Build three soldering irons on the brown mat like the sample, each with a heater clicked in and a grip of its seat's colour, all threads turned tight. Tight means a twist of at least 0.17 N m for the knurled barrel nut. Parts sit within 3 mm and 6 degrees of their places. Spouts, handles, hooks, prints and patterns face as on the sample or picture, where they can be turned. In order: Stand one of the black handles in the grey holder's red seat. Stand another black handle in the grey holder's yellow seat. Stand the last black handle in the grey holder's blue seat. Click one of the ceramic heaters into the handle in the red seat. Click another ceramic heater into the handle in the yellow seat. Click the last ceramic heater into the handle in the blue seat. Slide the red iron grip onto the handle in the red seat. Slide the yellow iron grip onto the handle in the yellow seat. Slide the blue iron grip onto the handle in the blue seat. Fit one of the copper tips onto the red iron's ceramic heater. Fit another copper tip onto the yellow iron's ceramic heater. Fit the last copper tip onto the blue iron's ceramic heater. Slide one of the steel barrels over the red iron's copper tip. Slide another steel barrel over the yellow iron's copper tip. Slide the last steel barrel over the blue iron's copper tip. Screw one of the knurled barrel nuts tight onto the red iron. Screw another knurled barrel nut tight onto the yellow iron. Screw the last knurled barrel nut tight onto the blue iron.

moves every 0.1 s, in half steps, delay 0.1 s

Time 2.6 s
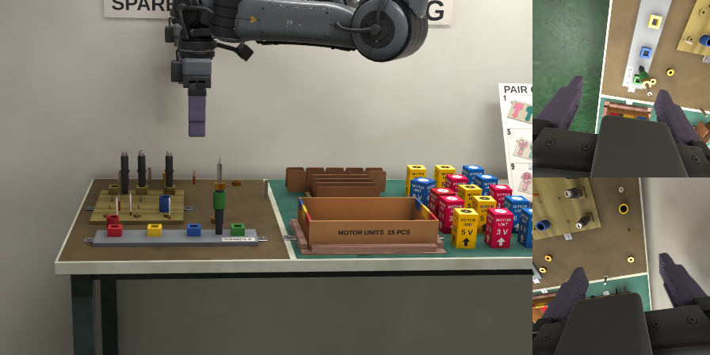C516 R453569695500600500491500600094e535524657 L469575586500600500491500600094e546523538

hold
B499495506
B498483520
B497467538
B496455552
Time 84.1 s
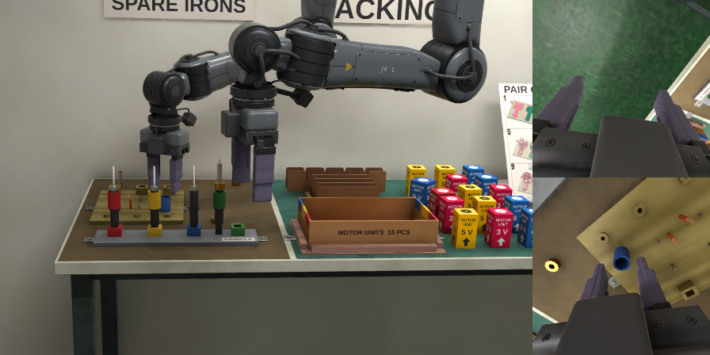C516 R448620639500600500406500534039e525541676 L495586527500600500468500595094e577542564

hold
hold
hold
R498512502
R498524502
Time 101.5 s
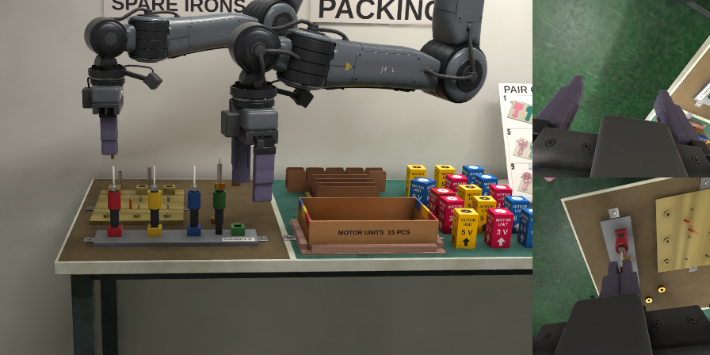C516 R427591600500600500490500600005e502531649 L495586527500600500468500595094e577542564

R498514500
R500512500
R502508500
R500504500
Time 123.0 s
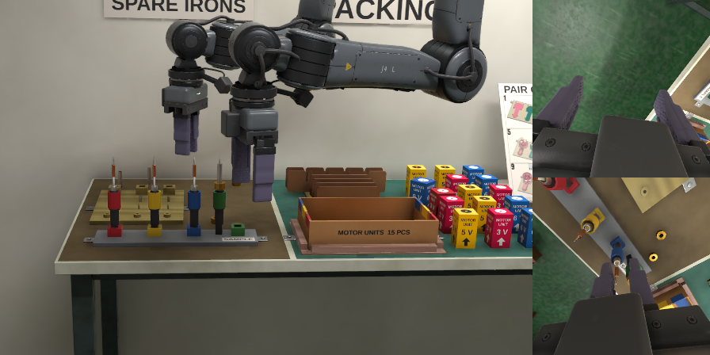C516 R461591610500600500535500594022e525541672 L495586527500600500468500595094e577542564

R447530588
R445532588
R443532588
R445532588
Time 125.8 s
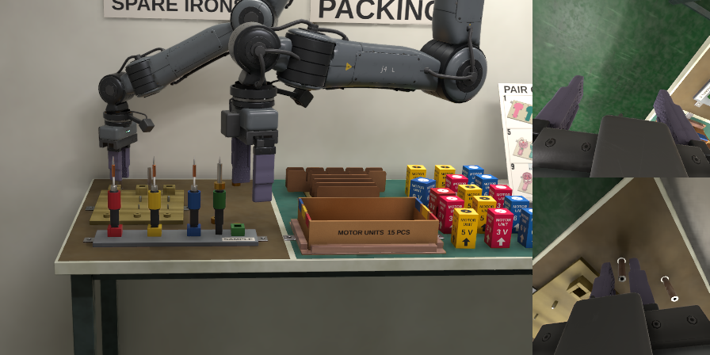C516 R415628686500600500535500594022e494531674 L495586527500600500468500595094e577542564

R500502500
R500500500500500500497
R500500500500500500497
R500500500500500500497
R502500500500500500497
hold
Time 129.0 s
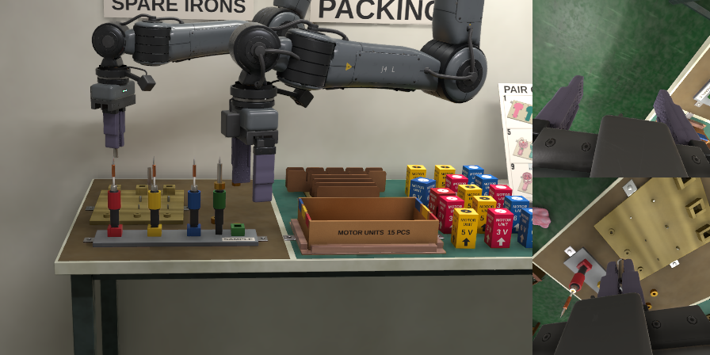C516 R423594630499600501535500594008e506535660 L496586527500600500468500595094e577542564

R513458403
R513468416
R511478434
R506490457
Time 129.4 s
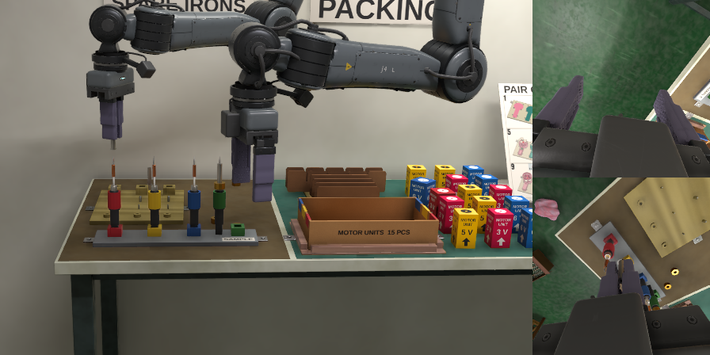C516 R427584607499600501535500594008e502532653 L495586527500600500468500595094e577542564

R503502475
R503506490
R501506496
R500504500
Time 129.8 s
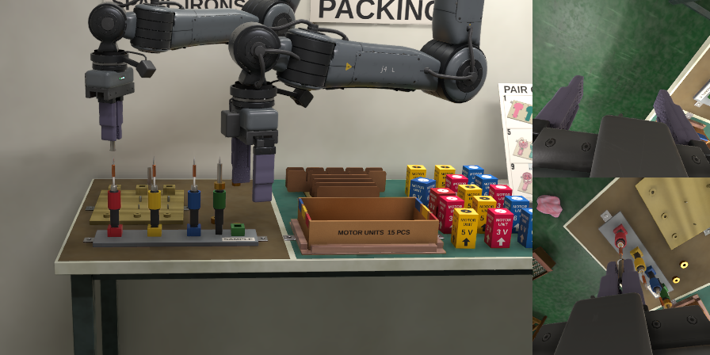C516 R428584600500600501535500594008e501530649 L496586527500600500468500595094e577542564

hold
hold
R500506500
R500514500
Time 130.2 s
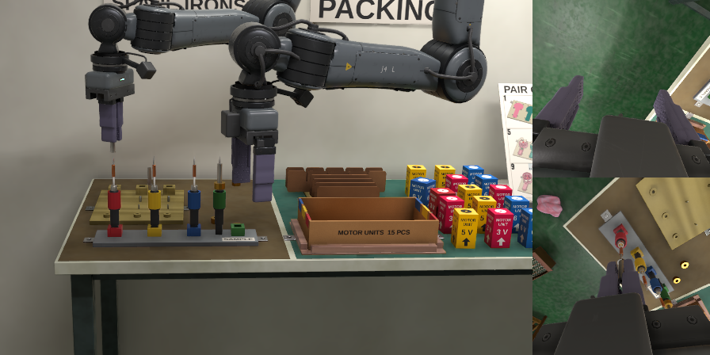C516 R428584600500600500535500594008e501530649 L495586527500600500468500595094e577542564

R500524500
R500532500
R500532500
R500530500
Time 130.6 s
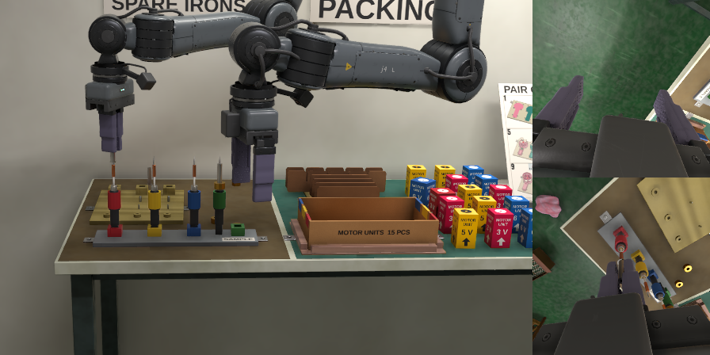C516 R428590600500600501535500594008e502530648 L495586527500600500468500595094e577542564

R500530500
R500532500
R500532500
R500526500
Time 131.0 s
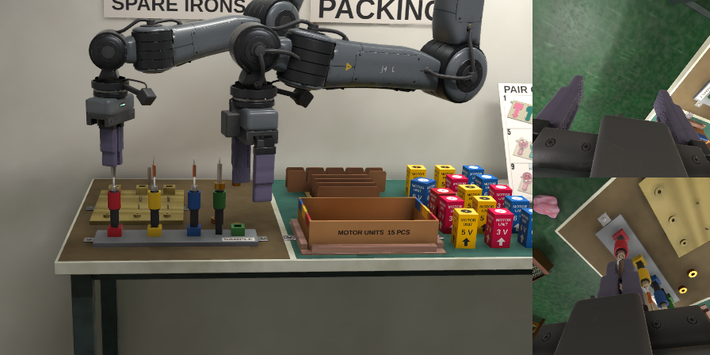C516 R428597600500600501535500594008e503530646 L496586527500600500468500595094e577542564

R500518500
R500514500
hold
hold
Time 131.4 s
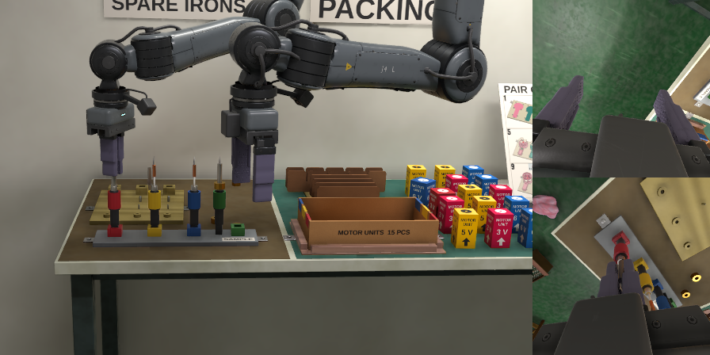C516 R428601600500600500535500594008e503529644 L495586527500600500468500595094e577542564

hold
hold
R500502500500500500516
hold
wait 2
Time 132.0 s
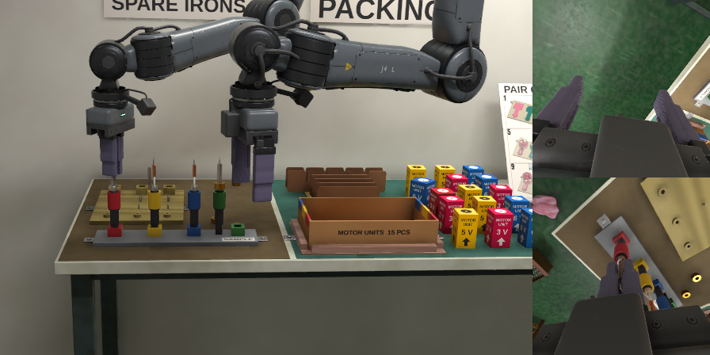C516 R428601600500600500535500594008e503529644 L495586527500600500468500595094e577542564

hold
hold
R500490500
R500470500
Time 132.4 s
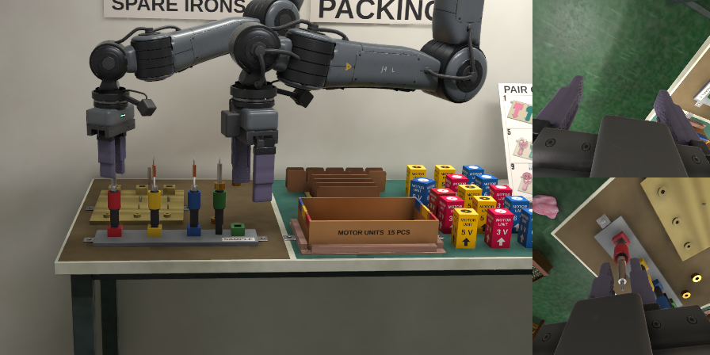C516 R428601600500600500535500594024e503529644 L495586527500600500468500595094e577542564

R499448506
R501428520500504498500
R502432542500508498500
R502464572500512500500
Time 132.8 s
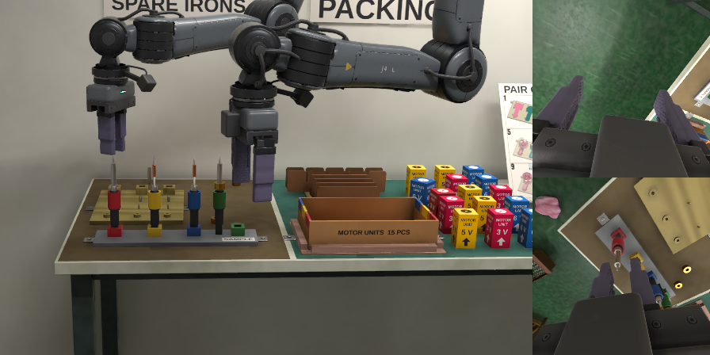C516 R428588603500600500537500593024e503531648 L495586527500600500468500595094e577542564

R505500594500512500500
R506524602502512498500
R503534600502512498500
R501536597500512500500
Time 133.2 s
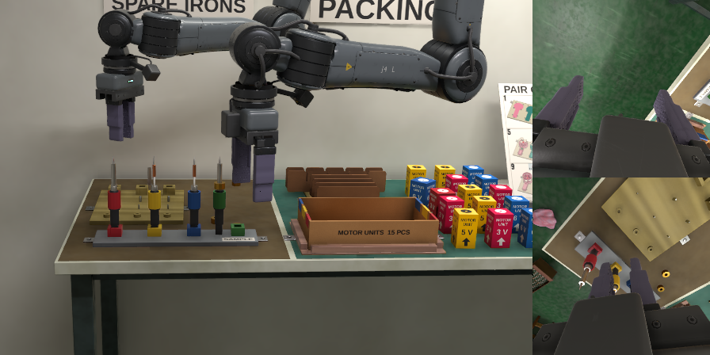C516 R429589623500600501545499589024e506535661 L496586527500600500468500595094e577542564

R503536596500512500500
R503536598500512500500
R503536598500512500500
R503538598502514500500
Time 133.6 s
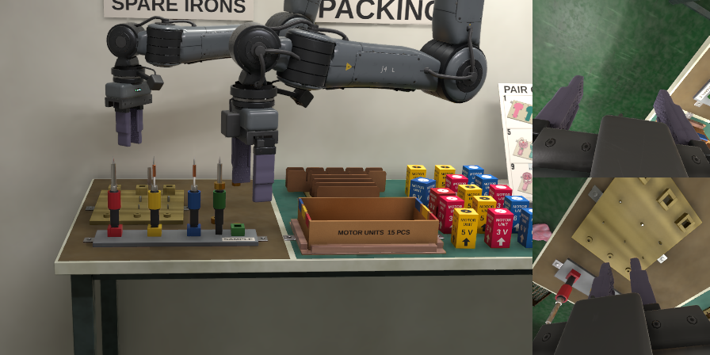C516 R429597645500600500553500585024e513538667 L495586527500600500468500595094e577542564

R503536596502514500500
R503536596500512500500
R503536596500512500500
R503536596500512502500
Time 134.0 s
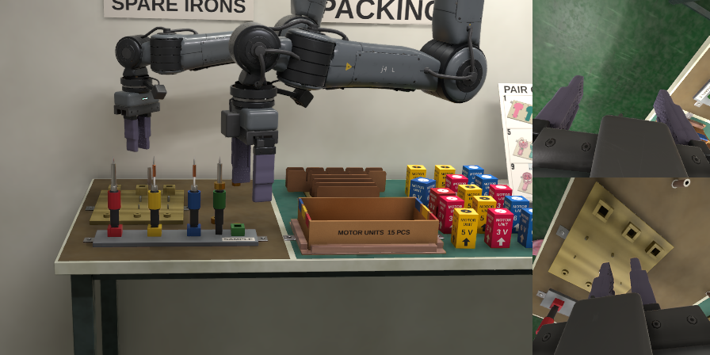C516 R430605666501600500561500579024e517540669 L495586527500600500468500595094e577542564

R503536596502512502500
R503538596502512500500
R502538589500512500500
R502534572500510500500
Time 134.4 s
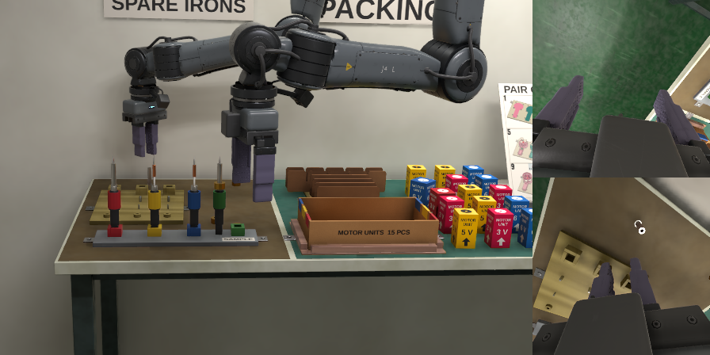C516 R431613688501600500568500573024e516539670 L496586527500600500468500595094e577542564

R503530550500506500500
R500524528500504500500
R500518512
R501512504
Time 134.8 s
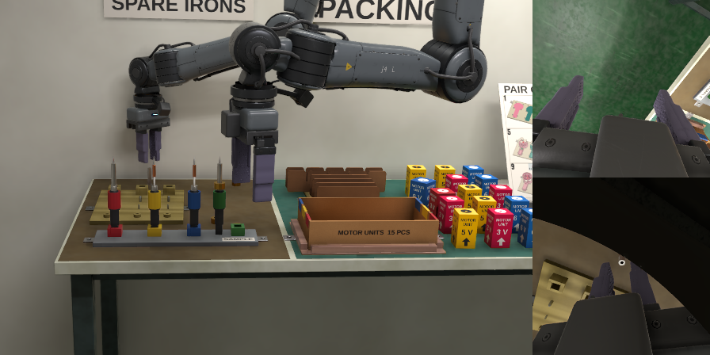C516 R431620697501600499572500570024e512538672 L495586527500600500468500595094e577542564

hold
hold
hold
hold
R500512498
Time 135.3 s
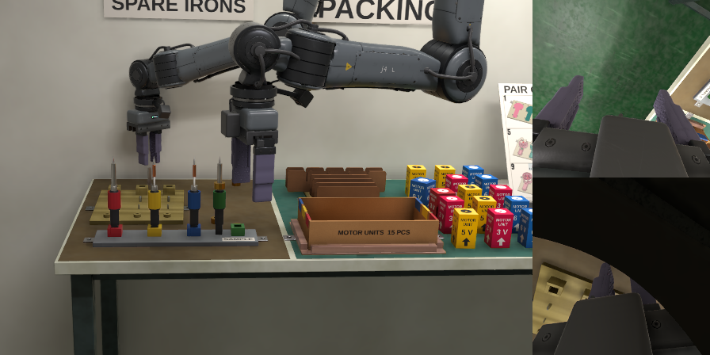C516 R431621697501600500572500570024e512538672 L495586527500600500468500595094e577542564

R497524496
R497530496
R500530500
R500524502
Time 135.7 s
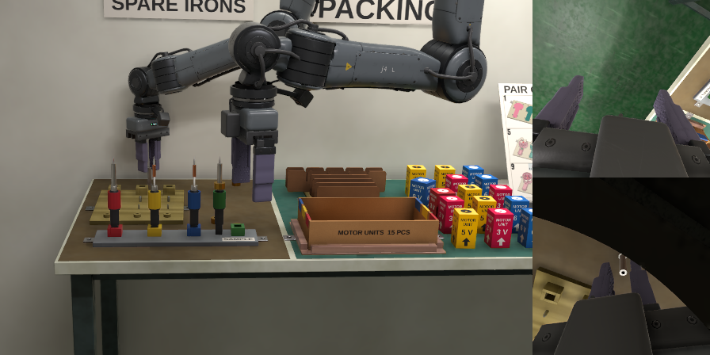C516 R431626697501600500572500570024e510538671 L495586527500600500468500595094e577542564

R500516500
hold
hold
R500500500500500502497
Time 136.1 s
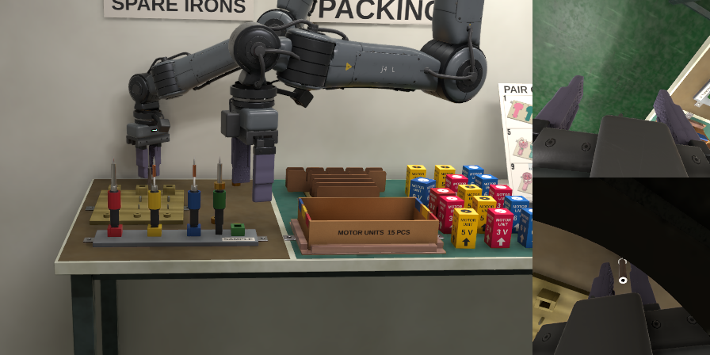C516 R431629697501600500572500570024e508537672 L495586527500600500468500595094e577542564

R500500500500500500497
hold
hold
hold
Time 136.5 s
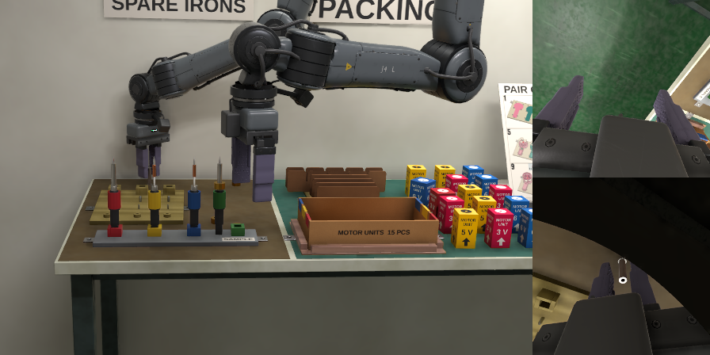C516 R431629697501600500572500570021e508537671 L495586527500600500468500595094e577542564

R500500500500500500497
hold
R500500500500500500497
hold
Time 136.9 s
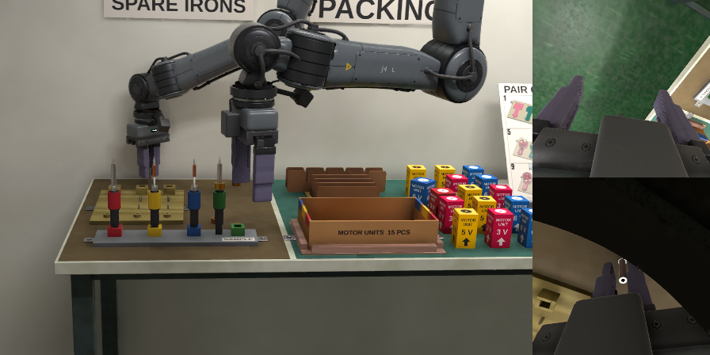C516 R431629697501600500572500570015e508537672 L495586527500600500468500595094e577542564

R500500500500500500497
hold
R500500500500500500497
hold
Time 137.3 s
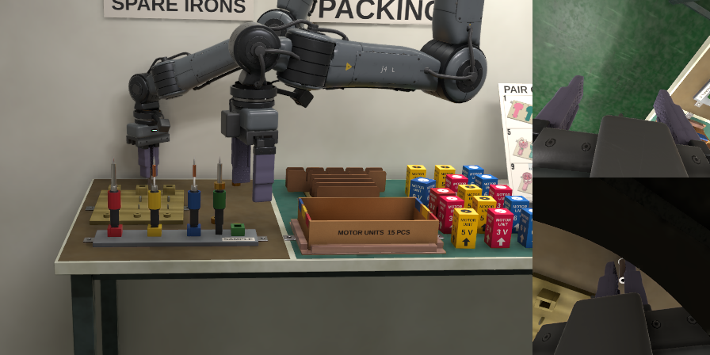C516 R431629697501600500572500570009e508537672 L495586527500600500468500595094e577542564

R500500500500500500497
hold
hold
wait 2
R501480496
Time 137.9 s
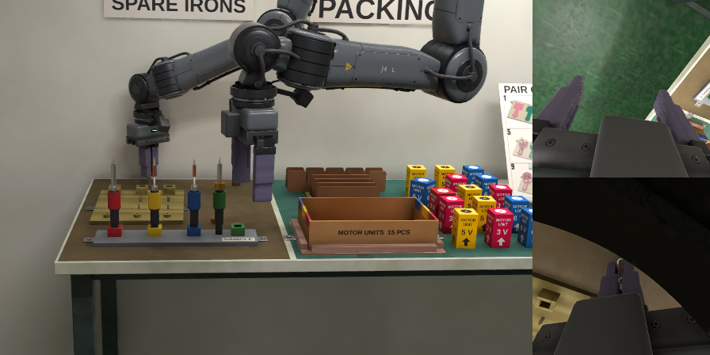C516 R431629697501600500572500570008e508537672 L495586527500600500468500595094e577542564

R504458483
R508446453
R512444426
R516448409
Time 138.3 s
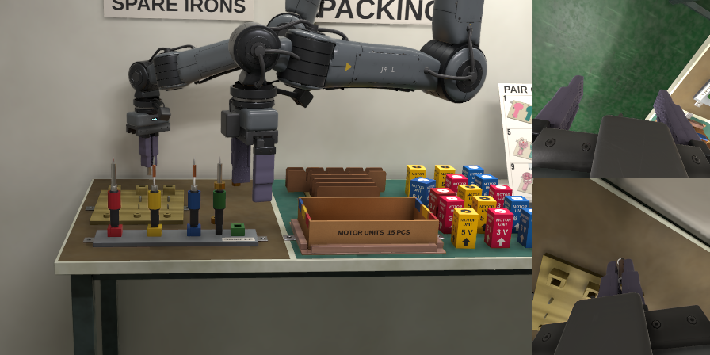C516 R432619690500600500572500570008e513539670 L495586528500600500468500595094e577542564

R517454405
R517458403
R517460401500500500500
R517460403
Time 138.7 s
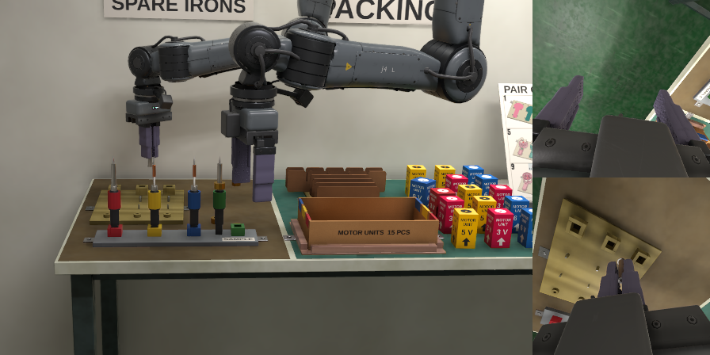C516 R436609669500600500572500570008e521540668 L495586527500600500468500595094e577542564

R517458403
R517458405
R517460403
R515460403
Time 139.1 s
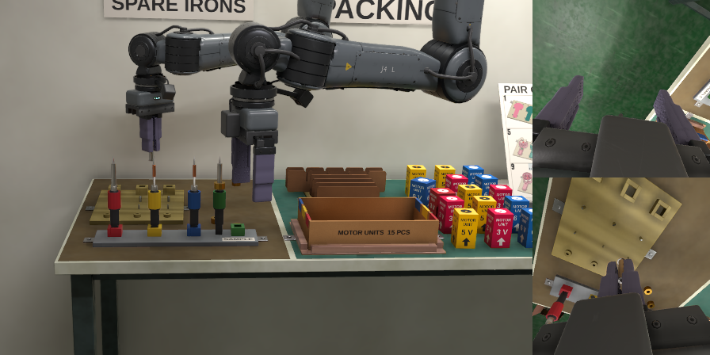C516 R440600647500600500572500570008e523541670 L495586527500600500468500595094e577542564

R515458403
R515458405
R517458403
R517460403
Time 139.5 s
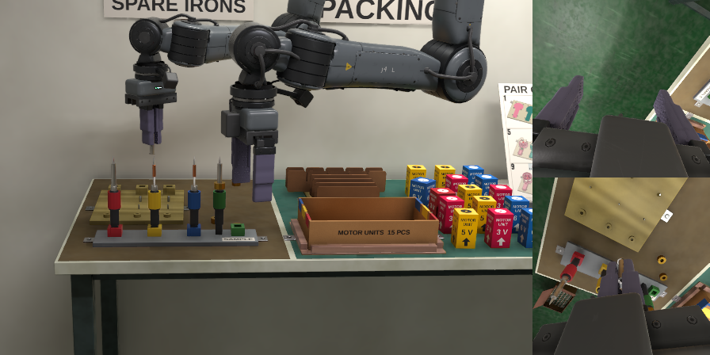C516 R443591626500600500572500570008e517540671 L495586527500600500468500595094e577542564

R515462405
R515470417
R512480436
R509494458
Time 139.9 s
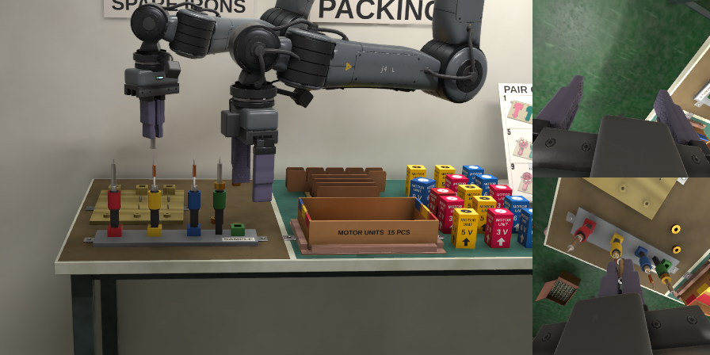C516 R446584608500600500572500570008e509537665 L495586527500600500468500595094e577542564

R505504475500500500500
R502506488
R500506498
hold
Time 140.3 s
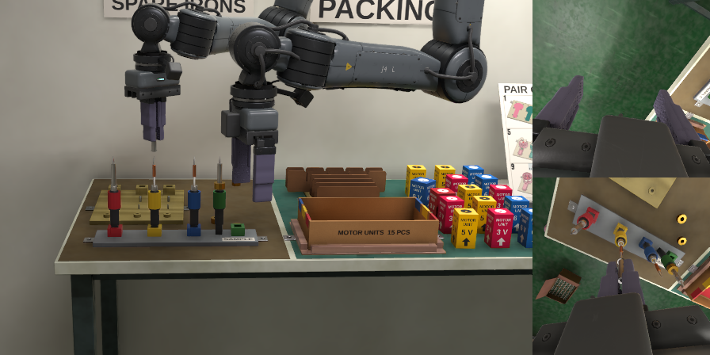C516 R447584602500600500572500570008e508536660 L496586527500600500468500595094e577542564

hold
hold
R500506498
R502516498
R502526500
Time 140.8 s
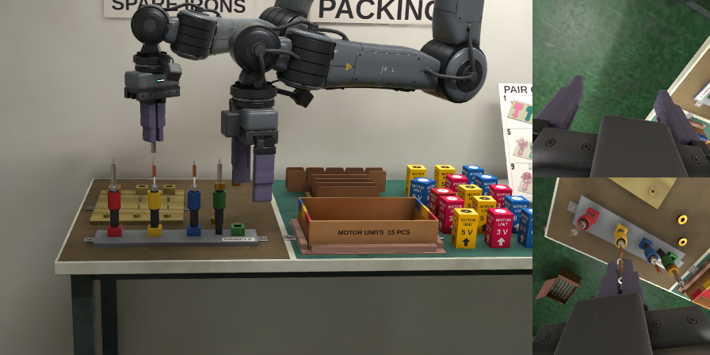C516 R447585602500600500572500570008e509536660 L495586527500600500468500595094e577542564

R502532500
R500530500
R498528500
R500530500
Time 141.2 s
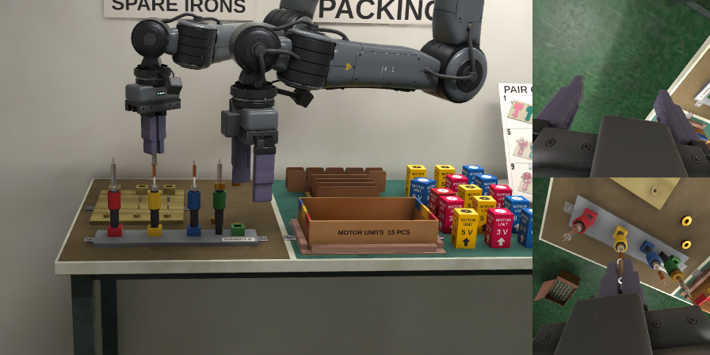C516 R448591602500600500572500570008e512537657 L495586527500600500468500595094e577542564

R502534500
R500532500
R498526500
R498518500
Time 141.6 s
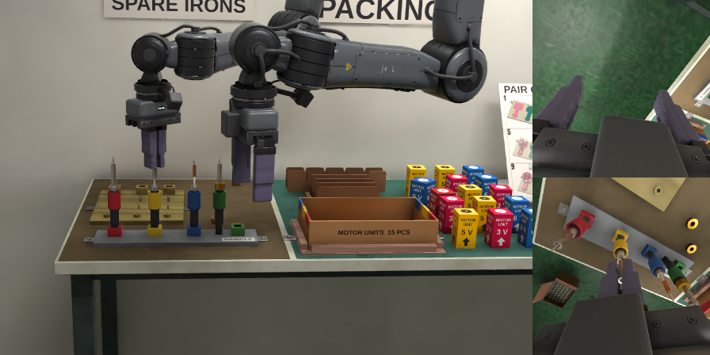C516 R448598602501600500572499570008e515537653 L496586527500600500468500595094e577542564

R500512500
R502508500
hold
hold
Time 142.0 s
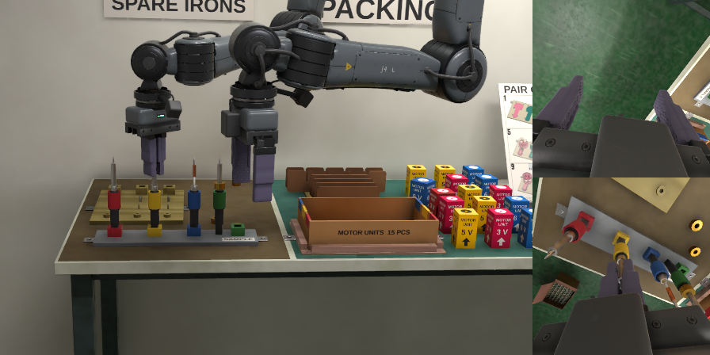C516 R447601602500600500572500570008e516537652 L495586527500600500468500595094e577542564

R500502500500500500516
hold
hold
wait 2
R500498500
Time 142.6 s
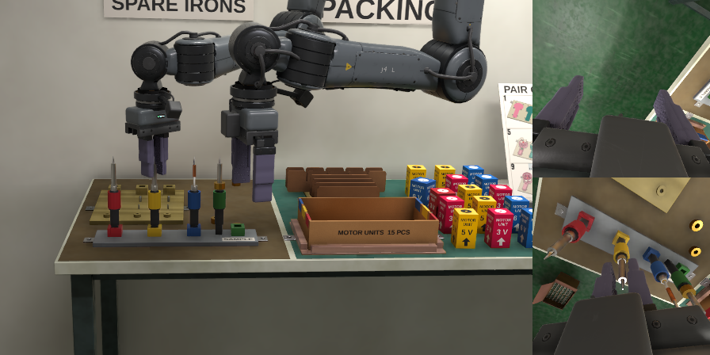C516 R447601602500600500572500570024e516537652 L495586527500600500468500595094e577542564

R500494500
R500476500
R500454502500498500500
R503436510500488500500
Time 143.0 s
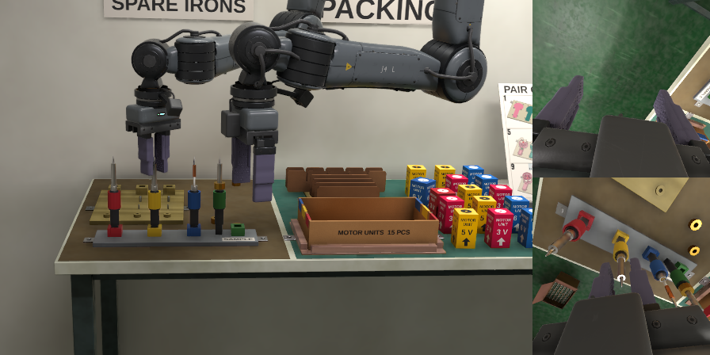C516 R448599601500600500572500570024e516537653 L496586527500600500468500595094e577542564

R510430517500478500500
R525452535500470500500
R537482550500464498500e515512565
R544506557502462498500e532512560
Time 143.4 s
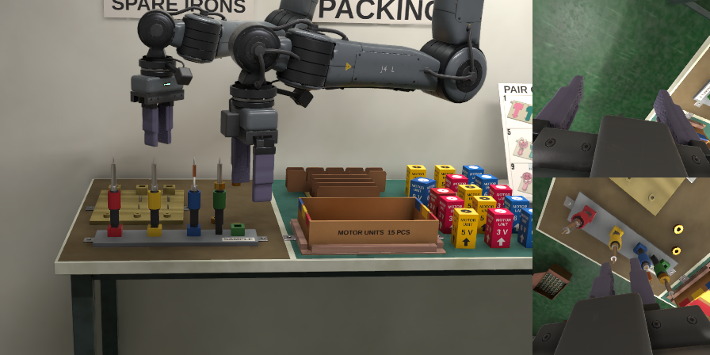C516 R450586606499600500560501580024e513538664 L495586527500600500468500595094e577542564

R542516557500462500500e548512554
R542524555500464500500
R542528555500464500500
R540526555500462500500
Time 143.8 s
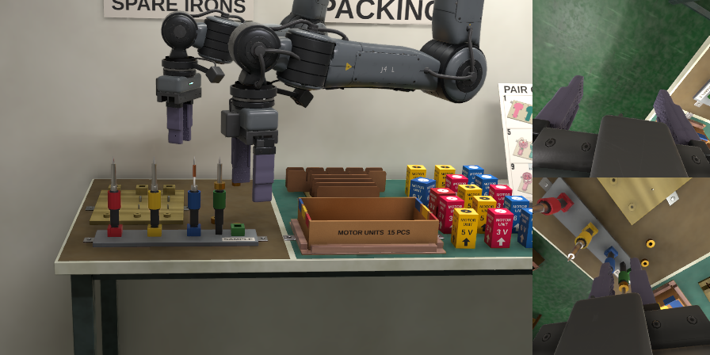C516 R460589618500600500535500594024e522541677 L495586527500600500468500595094e577542564

R539528553502462500500
R539528553502464500500
R539528553500464500500
R540528555500464500500
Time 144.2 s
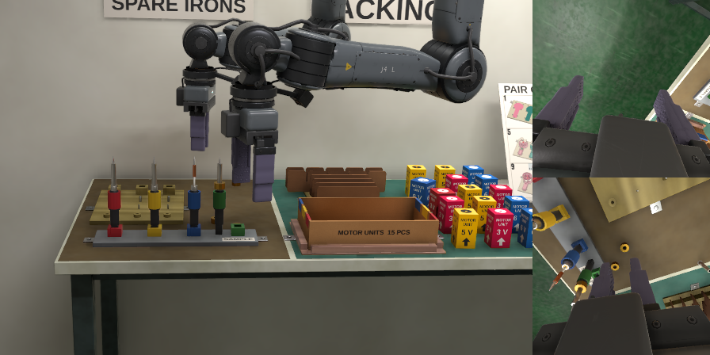C516 R468595630500600500507500600024e536541684 L495586527500600500468500595094e577542564

R539528553500464500500
R539526553500464500500
R539528553500464500500
R539528553500462500500
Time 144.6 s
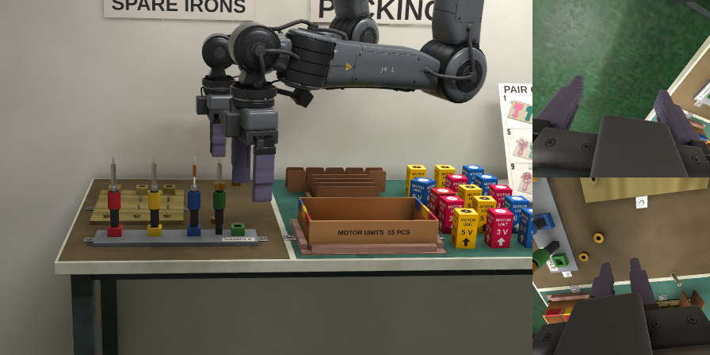C516 R477601642500600500479500598024e553539687 L495586527500600500468500595094e577542564

R539528553500462500500
R540526555500464500500
R540528555502464500500
R539528553502464502500
